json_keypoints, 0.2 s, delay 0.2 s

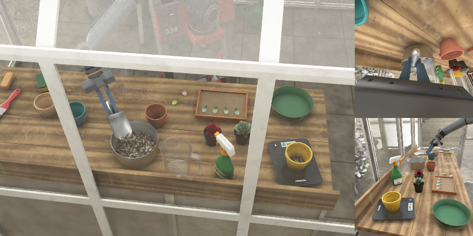R 500 -602 122, 67 12 -73, -2 99 14, 17. Camera 1729 -768 1522, -60 22 -77, 38 92 -4
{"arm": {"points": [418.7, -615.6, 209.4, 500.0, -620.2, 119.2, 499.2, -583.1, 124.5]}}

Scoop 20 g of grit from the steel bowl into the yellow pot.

{"arm": {"points": [397.2, -588.4, 189.1, 491.7, -594.7, 114.8, 493.8, -575.2, 118.5]}}
